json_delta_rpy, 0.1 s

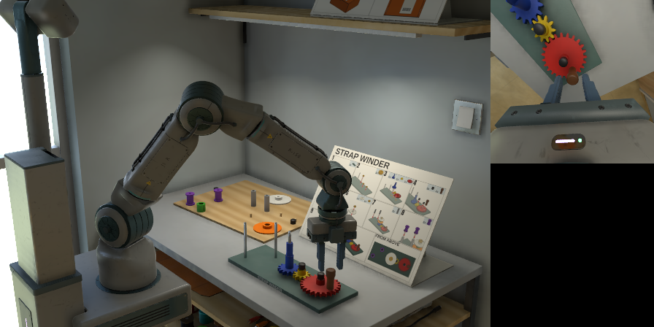R 427 -358 97, 0 0 -100, 88 -47 0, 36. Base. Camera -578 -1307 793, 59 75 -30, 79 -62 -1

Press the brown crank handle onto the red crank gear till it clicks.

{"arm": {"position": {"x": -0.1, "y": 0.0, "z": -5.4}}}
